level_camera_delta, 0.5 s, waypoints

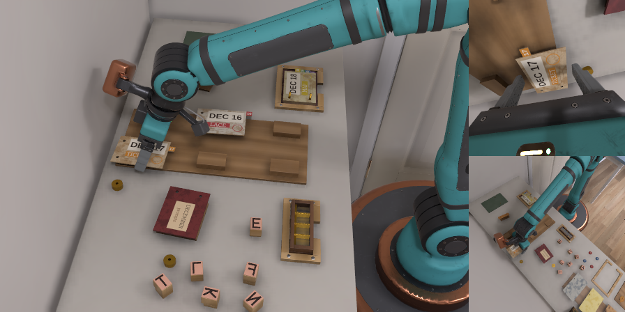R -160 869 827, -32 95 5, -17 0 -99, 89. Camera 906, 2 73 68, 100 -2 0

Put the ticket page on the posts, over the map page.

R499506500500500500500
